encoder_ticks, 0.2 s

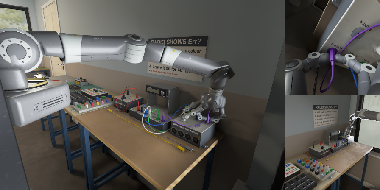R joints 33 86 -64 48 -68 -89 31, 561 -587 957, 28 7 -96, -6 100 5, 6, tips 0 -16 156, 30 127 155, 0 13 160, -30 126 155. Torso joints 923. Base. Camera -263 -508 1323, 90 32 -29, 34 -94 1
2428,3029,1320,2589,1279,1035,2404,6,0,-16,156,30,127,155,0,13,160,-30,126,155,923,0,0,2048

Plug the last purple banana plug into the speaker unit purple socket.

2435,3044,1322,2574,1279,1043,2405,0,0,2,145,30,126,155,0,-18,138,-30,126,155,922,0,0,2048
